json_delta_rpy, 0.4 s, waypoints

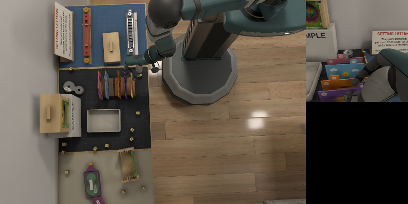R 224 -460 158, 57 -25 -78, -42 -91 -2, 6, tips 15 32 124, 16 62 126, 7 44 75. Base. Camera 491 -376 1398, -12 1 -99, 3 100 1

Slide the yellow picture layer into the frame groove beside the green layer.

{"arm": {"position": {"x": 1.2, "y": -1.1, "z": -17.9}, "rotation": {"roll": 0.0, "pitch": -0.1, "yaw": 0.1}, "grip": 0.00, "thumb": {"thumb_x": 0.0, "thumb_y": 5.0, "thumb_z": 0.0}, "index": {"index_x": 0.0, "index_y": -5.0, "index_z": 0.0}, "middle": {"middle_x": 0.0, "middle_y": 0.0, "middle_z": 0.1}}}
